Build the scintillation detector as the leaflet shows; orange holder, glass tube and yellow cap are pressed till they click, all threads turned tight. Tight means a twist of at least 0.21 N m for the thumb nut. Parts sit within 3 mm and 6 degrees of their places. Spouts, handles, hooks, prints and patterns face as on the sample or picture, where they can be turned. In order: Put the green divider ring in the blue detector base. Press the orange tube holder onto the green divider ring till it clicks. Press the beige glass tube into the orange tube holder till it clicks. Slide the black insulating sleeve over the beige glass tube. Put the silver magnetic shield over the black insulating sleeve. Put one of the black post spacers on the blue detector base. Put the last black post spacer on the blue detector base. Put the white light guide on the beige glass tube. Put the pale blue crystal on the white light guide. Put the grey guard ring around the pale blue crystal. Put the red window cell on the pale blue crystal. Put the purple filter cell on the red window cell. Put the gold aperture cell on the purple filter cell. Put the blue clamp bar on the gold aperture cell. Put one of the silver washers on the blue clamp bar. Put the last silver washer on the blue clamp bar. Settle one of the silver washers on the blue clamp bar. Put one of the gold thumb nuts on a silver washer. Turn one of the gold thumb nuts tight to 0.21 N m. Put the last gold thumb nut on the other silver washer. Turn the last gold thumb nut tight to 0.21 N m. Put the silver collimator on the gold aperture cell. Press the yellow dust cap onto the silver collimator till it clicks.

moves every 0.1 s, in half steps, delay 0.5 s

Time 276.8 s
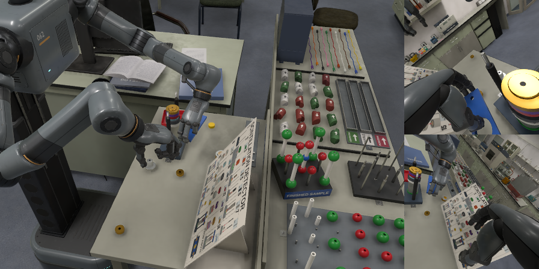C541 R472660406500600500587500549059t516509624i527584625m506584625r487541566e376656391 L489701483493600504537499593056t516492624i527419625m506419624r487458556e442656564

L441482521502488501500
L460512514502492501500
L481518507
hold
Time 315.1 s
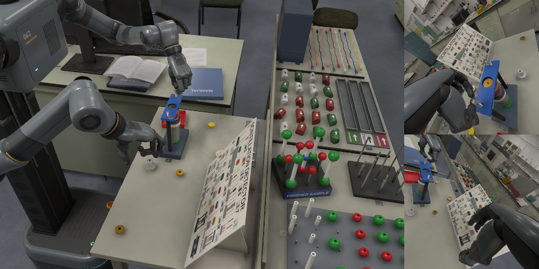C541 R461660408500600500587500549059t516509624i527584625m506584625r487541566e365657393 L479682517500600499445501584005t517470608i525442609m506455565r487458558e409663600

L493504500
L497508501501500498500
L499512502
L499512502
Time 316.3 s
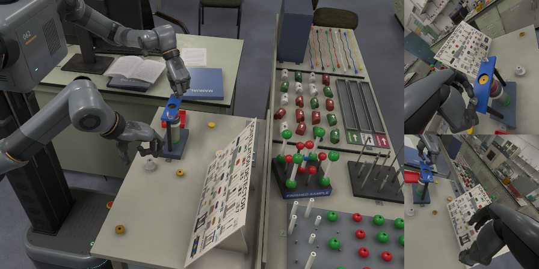C541 R461660408500600500587500549059t516509624i527584625m506584625r487541566e365657393 L478687518501600501445500584005t517470608i525442609m506455565r487458558e407664600

Lt501498499i500502499
Lt500500501i500501500
Lt500501500i500499500
Lt500502500i500498500
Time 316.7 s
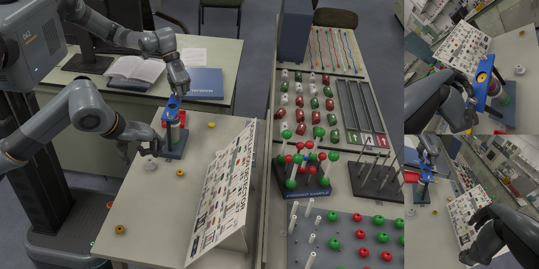C541 R461660408500600500587500549059t516509624i527584625m506584625r487541566e365657393 L478689518502600501445500584005t517470608i525442609m506455565r487458558e406665600

Lt500503500i500497500
Lt500504500i500496500
Lt500505500i500495500
Lt500505500i500495500
L500488500t500504501
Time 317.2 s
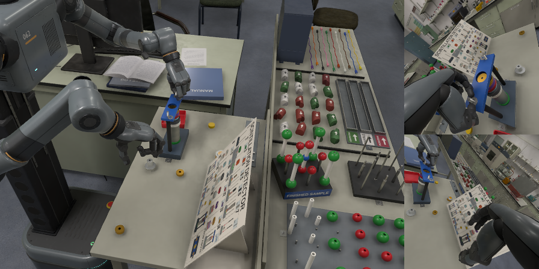C541 R461660408500600500587500549059t516509624i527584625m506584625r487541566e365657393 L478689518502600501445500584005t516470608i525442609m506455565r487458558e406665600

L498466499t500501501i500498501
L499454490500508500500t501497500m500501510r500502509
L496458476500520500500t501498499i500502499m500501509r500502508
L496470466500530500500t501498500i500499500m500500506r500500506
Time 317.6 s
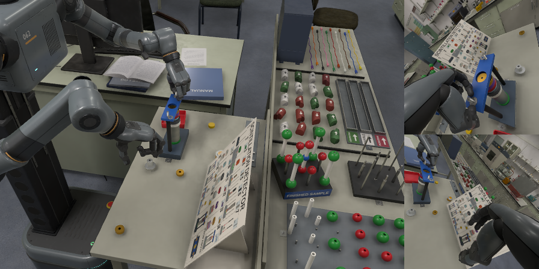C541 R461660408500600500587500549059t516509624i527584625m506584625r487541566e365657393 L478689518501600501445500584011t516474607i525438608m506455565r487458558e406665600

L496482462500534500500i500498500m500500502r500500502
L496490459500536500500
L496494459499536502500
L494496461499536502500m500500501
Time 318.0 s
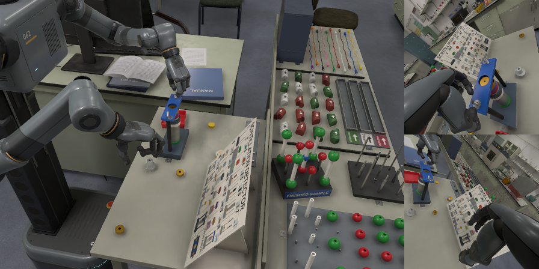C541 R461660408500600500587500549059t516509624i527584625m506584625r487541566e365657393 L478683517502600501447500585014t517476608i526435609m506456567r487459560e408663600

L494498461500534500500
L496500462500534500500
L496500462500534500500
L497500460499534502500
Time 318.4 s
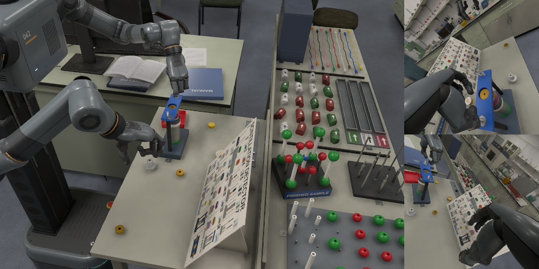C541 R461660408500600500587500549059t516509624i527584625m506584625r487541566e365657393 L477679510502600501465500594013t517474608i526434609m506456574r487460566e416660596

L496500459499536502500
L494502461500536500500
L495506463500534500500
L497510465500534500500
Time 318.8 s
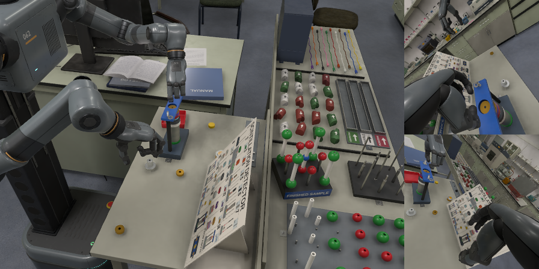C541 R461660408500600500587500549059t516509624i527584625m506584625r487541566e365657393 L476679500501600500495500600013t517474608i526433609m506456575r487460566e422658590

L496516466500534500500
L497520472500530500500
L499524483500522500500
L499520490500514500500
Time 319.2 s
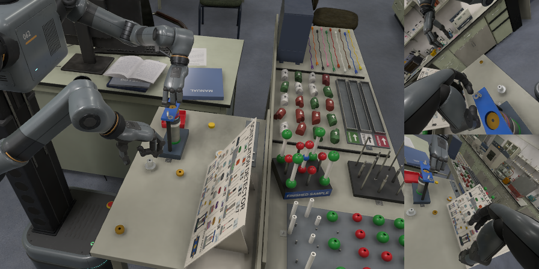C541 R461660408500600500587500549059t516509624i527584625m506584625r487541566e365657393 L475679492501600500521500598013t517474608i526433609m506456575r487460566e429655581

L499510497
hold
hold
hold
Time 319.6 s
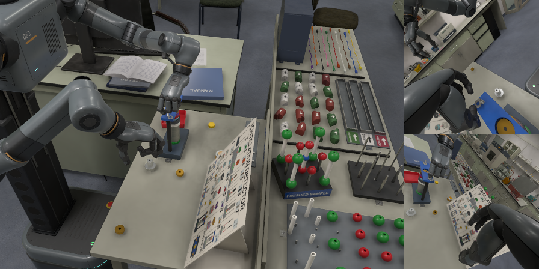C541 R461660408500600500587500549059t516509624i527584625m506584625r487541566e365657393 L474682485501600500544500590013t517474608i526433609m506456575r487460566e433652572

L500506500
L500514500
L500520500499500502500
L500520500
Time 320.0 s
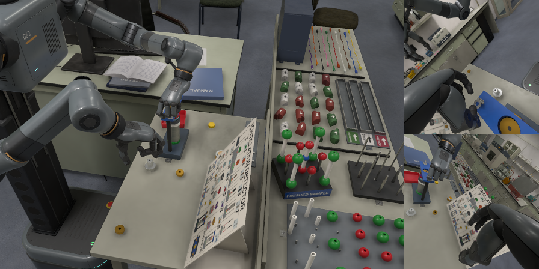C541 R461660408500600500587500549059t516509624i527584625m506584625r487541566e365657393 L474685484501600500550500587013t517474608i526433609m506456575r487460566e434652570

L500512500
hold
hold
hold
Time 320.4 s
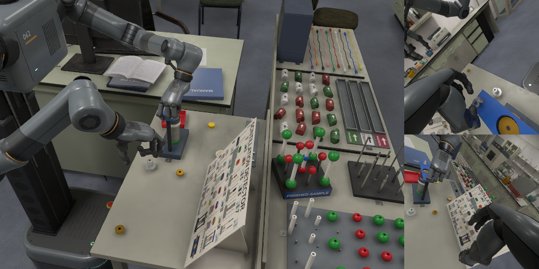C541 R461660408500600500587500549059t516509624i527584625m506584625r487541566e365657393 L474687484500600500550500587013t517474608i526433609m506456575r487460566e433653570

hold
L499500502497500501500
L501500503496500502500t500497500i500503500
L502500501496500502500t500495500i500505500
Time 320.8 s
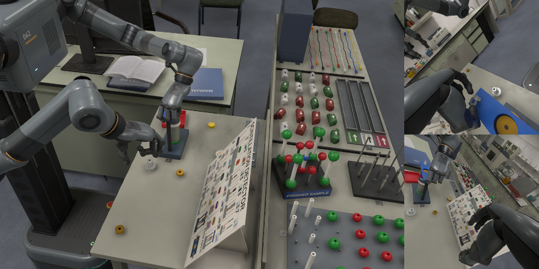C541 R461660408500600500587500549059t516509624i527584625m506584625r487541566e365657393 L474689484500600500550500587013t518474608i526433609m506456575r487460566e433654570

hold
Li500505500
Li500505500
Lt500499500i500505500
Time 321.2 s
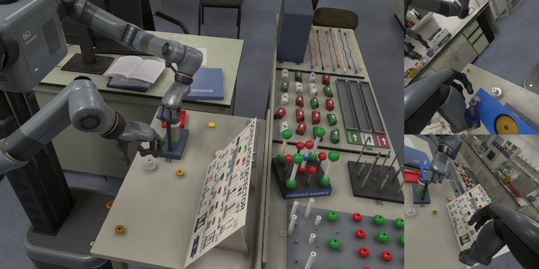C541 R461660408500600500587500549059t516509624i527584625m506584625r487541566e365657393 L474689484500600498550502587013t518474608i526433609m506456575r487460566e433654570

Lt500501499i500501499m500500499
L499500502t500498498i500502497m500500497r500500498
Lr500500497
Lt501496499i500504499m500500497
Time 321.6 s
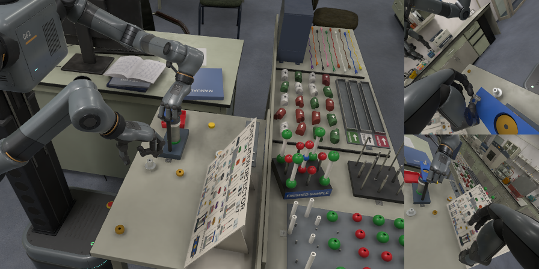C541 R461660408500600500587500549059t516509624i527584625m506584625r487541566e365657393 L474689484499600497550503587006t518469608i525438609m506456575r487460566e432654570

Lm500500497r500500497
Lm500500497r500500497
Lm500500497
Lt500496498i500504498m500500497r500500497
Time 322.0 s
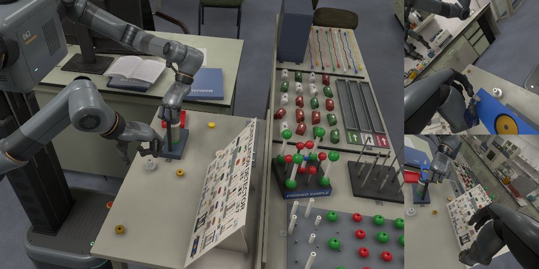C541 R461660408500600500587500549059t516509624i527584625m506584625r487541566e365657393 L474689484499600497550503587006t517470607i525440608m506456573r487460565e432654570

hold
Lm500500497r500499498
L500498500
L501496498
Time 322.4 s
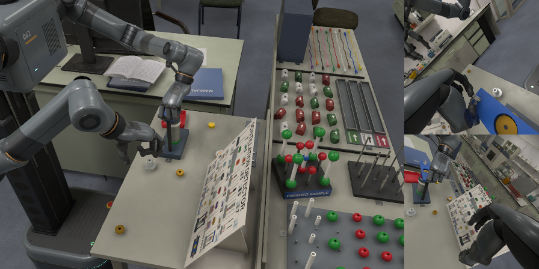C541 R461660408500600500587500549059t516509624i527584625m506584625r487541566e365657393 L474689484499600497550503587005t518470608i525441609m506456569r487460561e432654570

L501492498m500499499r500499499
L501488498
L501484498
L501482498
L500488500
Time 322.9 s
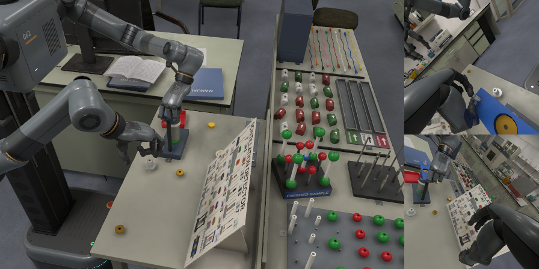C541 R461660408500600500587500549059t516509624i527584625m506584625r487541566e365657393 L474689484499600497550503587005t518470607i525441609m506456566r487459559e432654570

L500494500
hold
hold
L500494500
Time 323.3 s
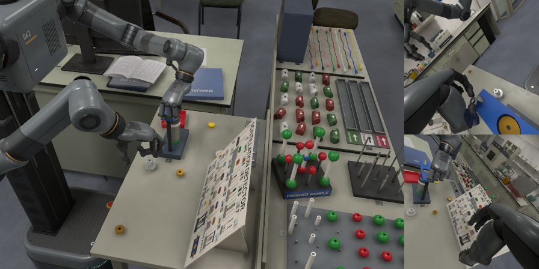C541 R461660408500600500587500549059t516509624i527584625m506584625r487541566e365657393 L475687483499600497550503587006t518470607i525441609m506455565r487458558e433653570

L499488502
L496486507496500500500
L490490512491500499500
L486496515
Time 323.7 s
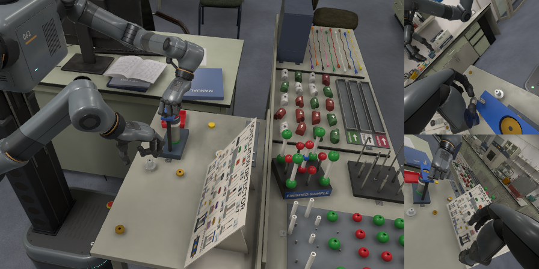C541 R461660408500600500587500549059t516509624i527584625m506584625r487541566e365657393 L475685483499600497550503587006t518470607i525441609m506455565r487458558e433653570

L486502515
L490502508
L496502502
hold
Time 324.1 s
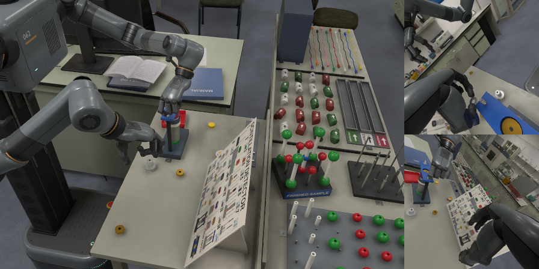C541 R461660408500600500587500549059t516509624i527584625m506584625r487541566e365657393 L474683484499600496550504587006t518470607i525441609m506455565r487458558e433653570

hold
L500500500
L500502500
L500506500
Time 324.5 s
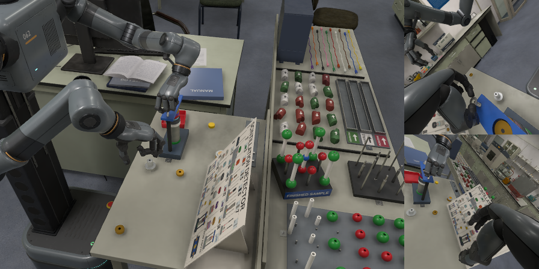C541 R461660408500600500587500549059t516509624i527584625m506584625r487541566e365657393 L472683486499600493550506586006t518470607i525441609m506455565r487458558e431655574

L500510500
L500510500
L500508500
L500506500
hold
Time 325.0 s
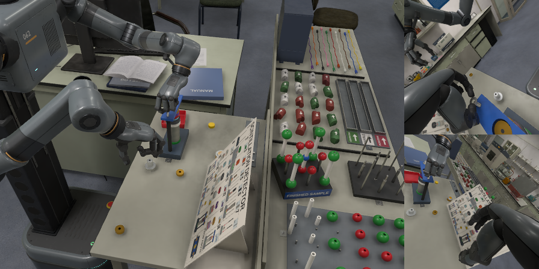C541 R461660408500600500587500549059t516509624i527584625m506584625r487541566e365657393 L472683486499600493550506586006t518470607i525441609m506455565r487458558e431655574

hold
hold
L500506500499500497500
L500514500
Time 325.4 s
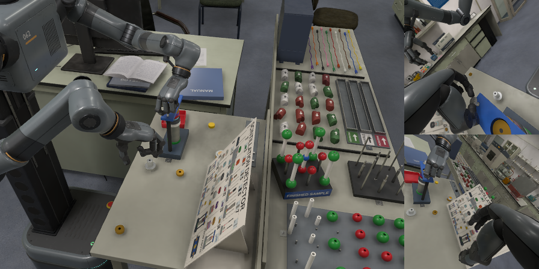C541 R461660408500600500587500549059t516509624i527584625m506584625r487541566e365657393 L472685486499600493550506586006t518470607i525441609m506455565r487458558e431655574

L499520502
L499518502
L500510500
hold
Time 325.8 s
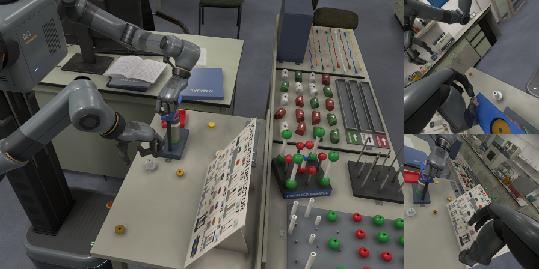C541 R461660408500600500587500549059t516509624i527584625m506584625r487541566e365657393 L472685486499600493550506586006t518470607i525441609m506455565r487458558e431655574

Lt500497500i500505498
hold
Li500504498
Lt500499499i500501499
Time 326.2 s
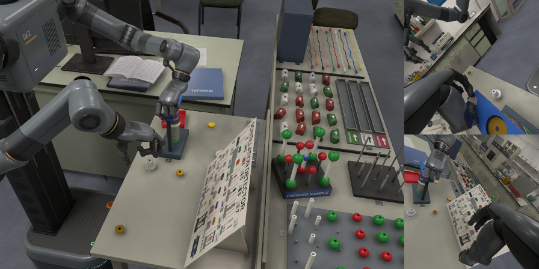C541 R461660408500600500587500549059t516509624i527584625m506584625r487541566e365657393 L472689486500600493550506586005t517470607i525441609m506455565r487458558e430657574

Lt500500499i500499500
Lt500501500i500498500
Lt500503500i500497500
Lt500504500i500497500
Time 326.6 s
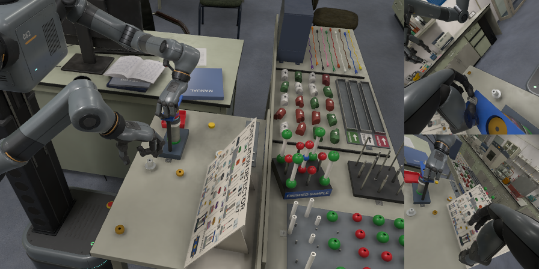C541 R461660408500600500587500549059t516509624i527584625m506584625r487541566e365657393 L472689486500600493550506586005t517470607i525441609m506455565r487458558e430657574

Lt500504500i500497500
Lt500503500
R500502500t500503500i500497500m500497500 L500498500t500503501
R494520498500494500500t500505500i500495500m500495500 L499478502
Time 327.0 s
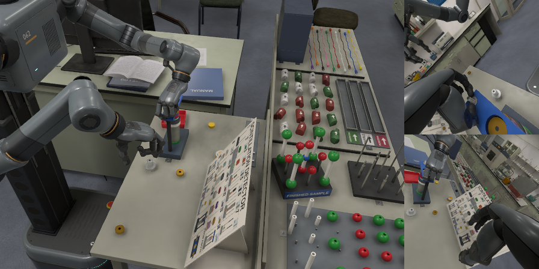C541 R461660408500600500587500549059t516509624i527584625m506584625r487541566e365657393 L472689486500600493550506586006t517470607i525440609m506455565r487458558e430657574

R485540497500484500500m500495500 L501456506500498500500
R476562494500476500500t500504500i500495500m500495500 L505442525502488501500t500498500i500498500m500501504r500501504
R469580492500472500500t500504500 L511442545502476501500t500497500m500500506r500501505
R467590493500468500500t500501500i500499500m500499500 L513454561503468499500m500500506r500501506
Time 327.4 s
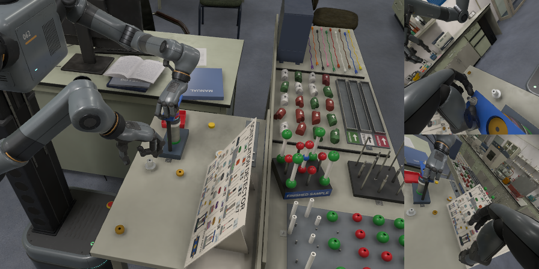C541 R461660408500600500587500549059t516509624i527584625m506584625r487541566e365657393 L472689486500600493550506586012t517474606i525437609m506455565r487458558e430657574

R467592493500466500500t501505499i500497499m500497499r500500499 L515468569503466499500m500500506r500501505
R467592493500466500500t501500500i500499500m500499500r500500501 L517476570502466501500
R468594491499466502500t500504500i500497500m500497500r500500499 L518480569502466501500m500500503r500500502
R466594490499466502500t500499500i500501500m500501500r500500501 L518482569502466501500
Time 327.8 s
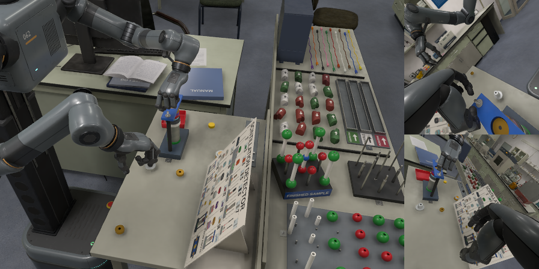C541 R457670407500600500580500560048t516514624i526578625m506578625r487541566e361659394 L473680489500600494545505589013t517475607i526436609m506456567r487459560e431655576

R466594490500466500500i500501500 L516484567502466501500m500500501
R468594491500466500500t500499500 L515484569502466501500
R468594491500468500500 L517484570502466501500
R469594492499470502500 L517484570502464501500
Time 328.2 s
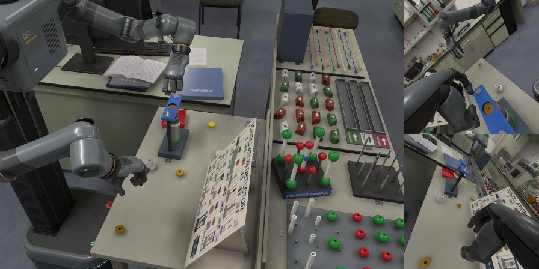C541 R450690405500600500563499578042t517517623i526576624m506576624r487540566e353663396 L476673504502600495521504598011t517473607i526435609m506456574r487460566e426654588

R476588494499474502500 L518484569503466502500
R483572496500482500500 L518484569503466502500
R491550496500490500500 L518484569501466503500
R494526498 L517484570501464503500
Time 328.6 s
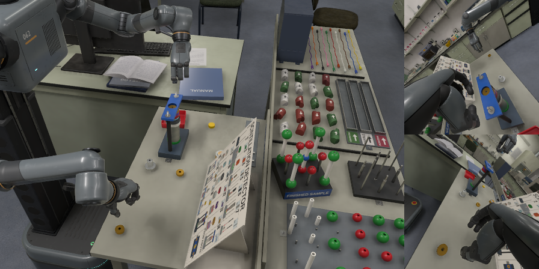C541 R443710403500600501542499591043t517517623i526576624m506577624r487541567e350665398 L480669519502600497495503600011t517473607i526435609m506456575r487460566e420653599

L515484569502466501500
R500500500 L514484566502468501500
L514484564502468501500
L512488551502474501500
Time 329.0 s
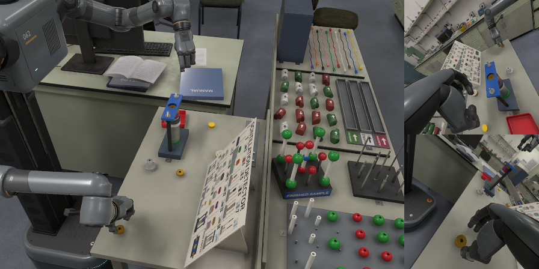C541 R438728402499600501526499596043t517517624i526576624m506577624r487541567e352667400 L484666534502600499469502595011t517473607i526435609m506456575r487460566e413651607

L509492537502482501500
L506496520500490500500
hold
hold
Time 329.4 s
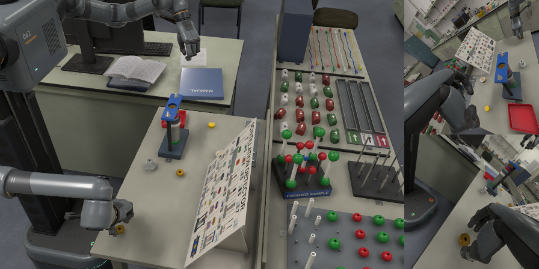C541 R438730402499600501525500597043t517517624i526576624m506577624r487541567e352667400 L487662548500600499446501584011t517473607i526435609m506456575r487460566e407649613

hold
hold
R496506502
R494514501
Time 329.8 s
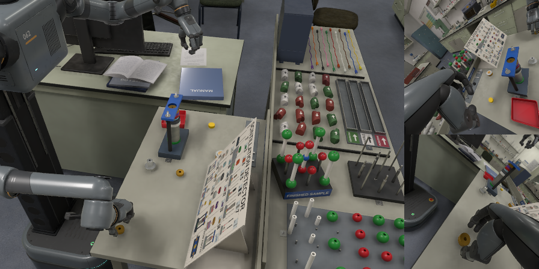C541 R438730402499600501525500597043t517517624i526576624m506577624r487541567e352667400 L489661555500600499436501577011t517473607i526435609m506456575r487460566e404648616

R496524502501500498500
R499528502
R500518500
R501506498
R500500500
hold
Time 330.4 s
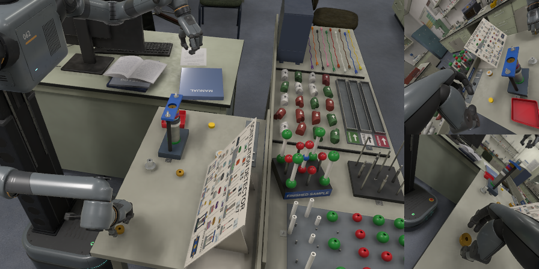C541 R437731402499600501525500597043t517517624i526576624m506577624r487541567e352667401 L489661555500600499437500577011t517473607i526435609m506456575r487460566e404648616

hold
hold
Rt500505500i500496500m500495500
hold
